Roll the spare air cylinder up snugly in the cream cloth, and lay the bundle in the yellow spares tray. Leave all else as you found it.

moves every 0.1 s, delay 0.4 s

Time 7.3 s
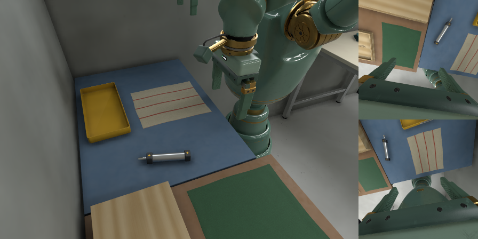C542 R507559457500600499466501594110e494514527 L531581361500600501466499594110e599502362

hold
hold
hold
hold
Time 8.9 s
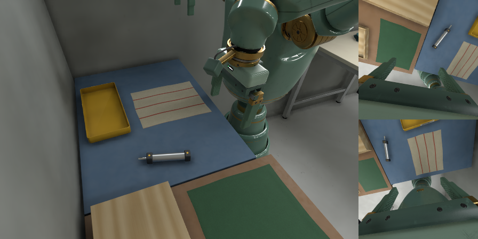C542 R506559456500600499465501594110e493514527 L533585356492599508452489587110e608511355

L496536509516484506500e516556483
L490538517517485505500e509563485
L486540522517488504500e504564489
L484545522514494503500
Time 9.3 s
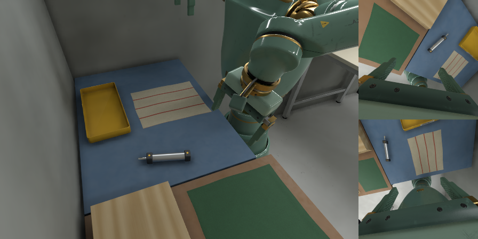C542 R506559456500600499465501594110e493514527 L534596353480596521434471570110e617530346

Re499501500 L482550519508501502500e485565496
L480552519503508500500e474558499
L476550524499514499500e462551502
L475548529495518498500e455541504
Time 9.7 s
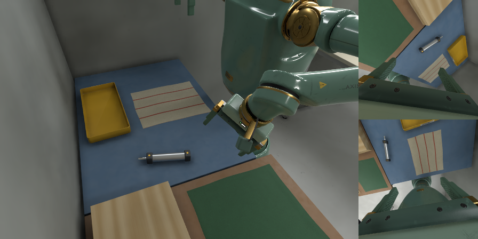C542 R506559456500600499465501594110e493514527 L530613361468586539426452546110e618558341

L472542532492521498500e449531506
L471534532489522498500e445522508
L472527530487523499500e444513510
L473521525485523499500e446504511
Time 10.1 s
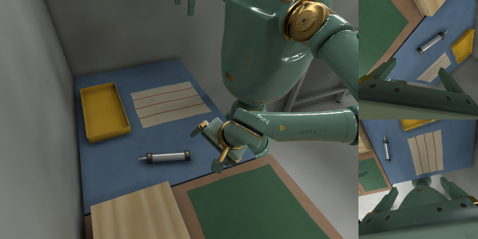C542 R506559456500600499466500594110e492514526 L521634370475585547432450554110e604580342

L474515519483522500500e449498513
L476510513483521500500e454492513
L478505508483518501500e459490513
L479501504484515501500e467489512
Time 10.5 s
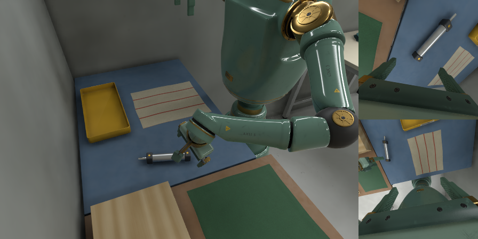C542 R506559456500600499466500594110e492514526 L507650385493593536457464583110e580587346

L482498501486513501500e472489512
L486497499488510501500e479489509
L490498498491507501500e485492507
L494498499495504500500e492496504
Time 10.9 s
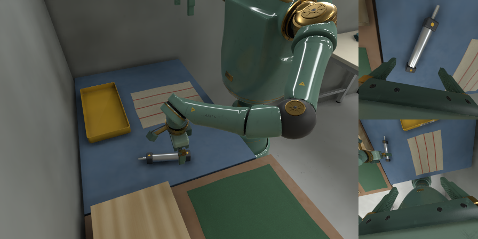C542 R506559456500600499466500594110e492514526 L497653389500599513483487598110e562583352

L498499500498502500500e497498501
hold
hold
hold
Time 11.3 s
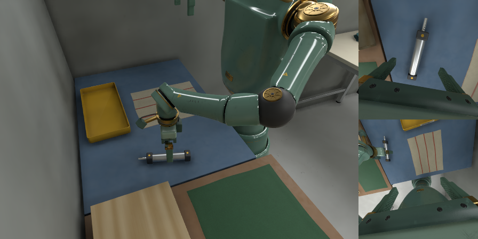C542 R506559456500600499465500594110e492514526 L492652388500600500494500600110e555580355

L500499500
hold
R500501494496502492495 L500499500500500500497
R499502482486507475500 L501500500
R494501473479512462490 L500500500500500500497
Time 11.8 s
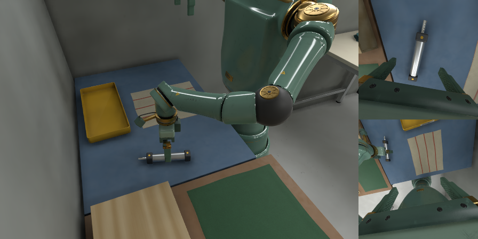C542 R506559456500600499466501594110e492514526 L492652388499600500495500600110e555580355

R487497471476516458500 L500501501
R481493471475518458494 L501500500500500500497
R474491472476521458500
R466492473477523459495 L501499500500500500497
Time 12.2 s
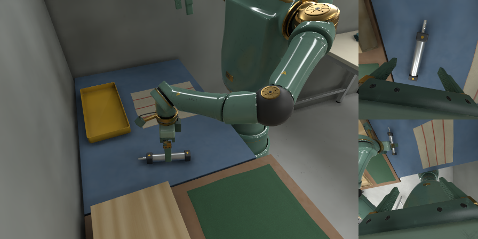C542 R505559450529594481478525594100e485527529 L492652388499600500495500600104e555580355

R459495475478525459500e499564513
R454499478479526459495 L500500500500500500497
R451504481481527460500 L501500500
R450509483483527460495
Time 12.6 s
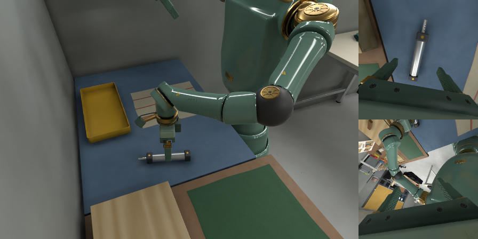C542 R495557438562551441530554578089e479555534 L493652388499600500495500600098e555580355

R450514486484527459500 L501500500
R452518488485527459495 L501500500500500500496
R455519491487528460500
R457519495489527461494 L501500500
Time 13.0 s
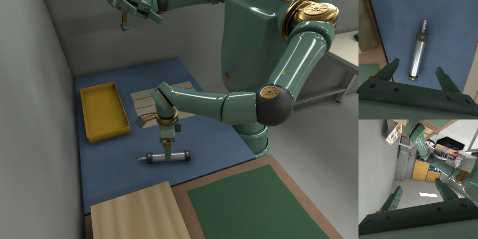C542 R475558429547497412582538542079e482581538 L493652388499600500495500600095e555580355

R458519499491526462500
R459519502493526463495 L501500500500500500496
R461519505495525464500
R463522508497523464495
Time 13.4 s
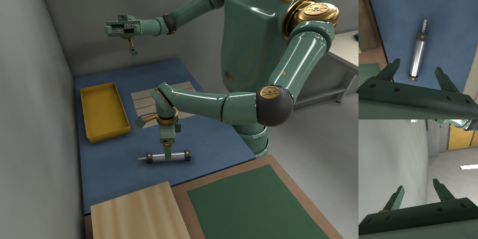C542 R453567426492464407598482498068e493603536 L493653388499600500495500600091e555580355

R463527511499522464500e498497495
R464533515502522463495e497497492 L501500500500500500497
R468540520504521462500
R473549526506521461495
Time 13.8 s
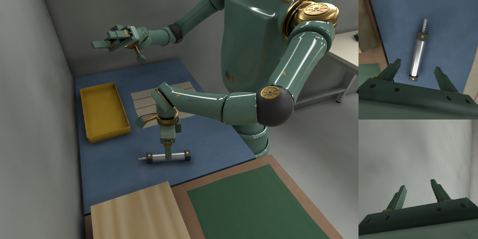C542 R438574428449472419575440473058e497609534 L493653388499600500495500600087e555580355

R478556534507522460500
R486561541509521460494
R494564548510520461500
R503564553510520461495 L500500500500499500497
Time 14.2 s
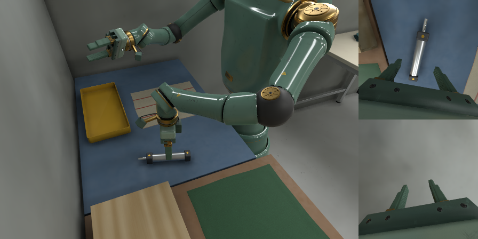C542 R424591437421511440523414454048e496608531 L493653388500600500495500600084e555580355

R511563557510520461500
R520561560510518461495
R528557562509517461500
R534551562508515462495 L501499501
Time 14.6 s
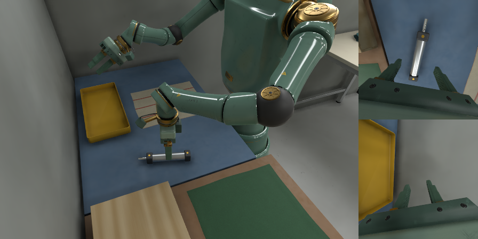C542 R420618457428561468460425447037e498610530 L493653388500600500494500600081e555580355

R537544560508513464500e508508505
R535534551507510470500
R526522536505506478500
R515511522503504487500
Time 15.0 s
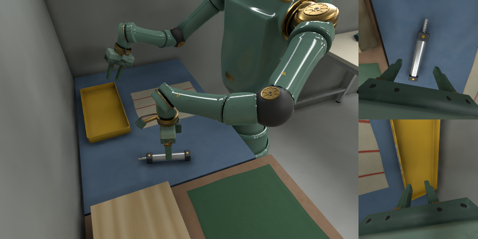C542 R433645486473596493414472458027e501613532 L493653388500600500494500600081e555580355

R507504509501502494500
hold
hold
R500500500
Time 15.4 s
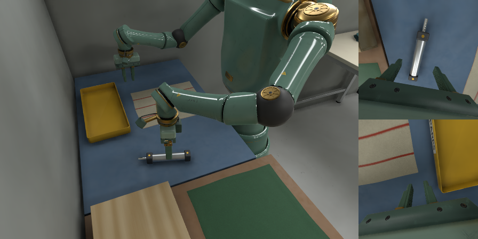C542 R442653499498600499406498465027e503615534 L493653388500600500494500600081e555580355

hold
L500507499
L500522497
L501531497
L501527498500499500500
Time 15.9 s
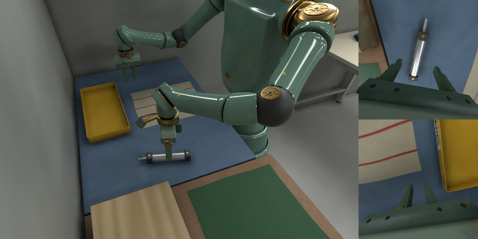C542 R442653499500600500406500465027e503615534 L493653388500600500494500600081e555580355

L501518500
L501510500500500500500
L500505500
L500502500
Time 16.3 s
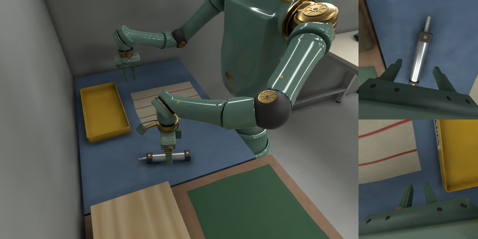C542 R442653499500600500406500465027e503615534 L493663387500600500493500600081e555585357

hold
hold
hold
L501500500500500500460
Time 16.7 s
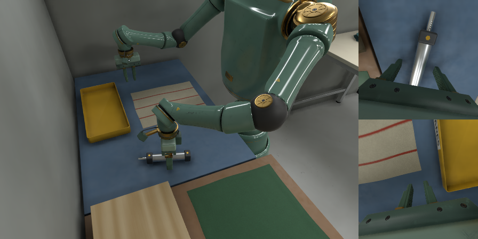C542 R442653499500600500406500465027e503615534 L493666387500600500493500600081e555587358

L500500500500500500460
L500499500500500500460
L500499501500500500460
hold
hold
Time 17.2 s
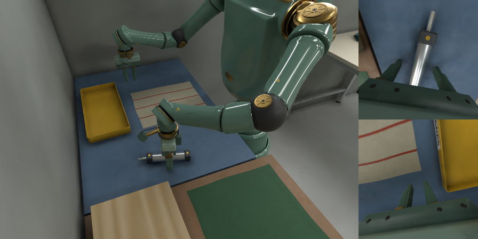C542 R442653499500600500406500465027e503615534 L493667387500600500493500600055e555587358

L501497502
L499480516
L496462533500501500500
R501499501 L494463545500511500500
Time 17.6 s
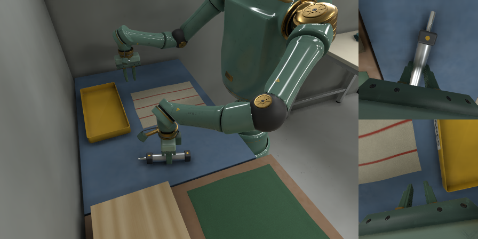C542 R442653499500600500406500465027e503615534 L493666387500600500493500600028e555587358

L494476551500523500500
L494489554500531500500
L494496556500534500500
L494499558500535500500
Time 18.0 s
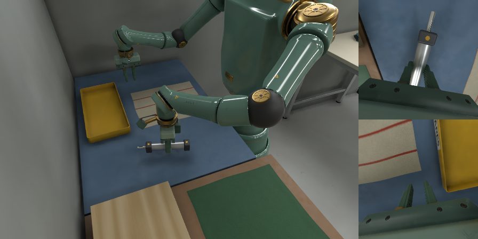C542 R443653499500600500406500465027e503615534 L492654401500600500504500600028e550583360

L493499558500536500500
L494499558501536500500
L494499557501535500500
L494500556500535501500
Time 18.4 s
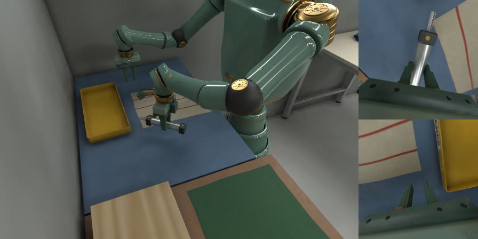C542 R442653499500600500406500465027e503615534 L489653425500600500552500585028e539584372

L494503554500534501500
L495509550500522501500
L496514546500508501500
L497513535
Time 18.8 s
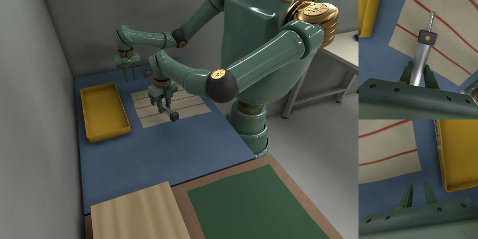C542 R442653499500600500406500465027e503615534 L486654449501600500588500547028e530587390

L498509522
L499504509
hold
L500500500501500500500
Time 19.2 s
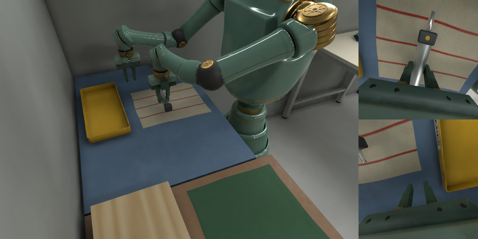C542 R442653500500600500406500465027e503615534 L485659467500600499594500534028e527591409

hold
hold
L502508499
L504516499
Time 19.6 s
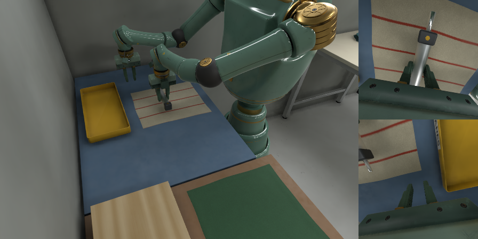C542 R442653499500600500406500465027e503615534 L484660468500600500594500534028e527591411

L504515499
L503509499
hold
L500500500
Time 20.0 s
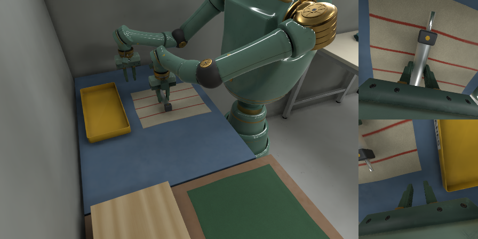C542 R442653499500600500406500465027e503615535 L485665468500600500594500534028e528593412

hold
hold
L501500500500500500519
hold
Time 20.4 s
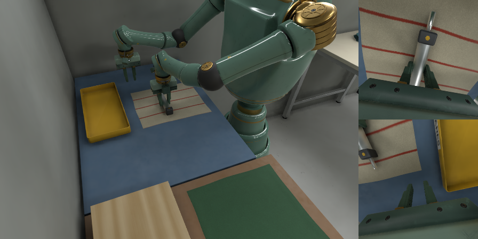C542 R443653499500600500406500465027e503615535 L485666468500600500594500534028e529595412

hold
hold
L500496499
R502500498 L498477496
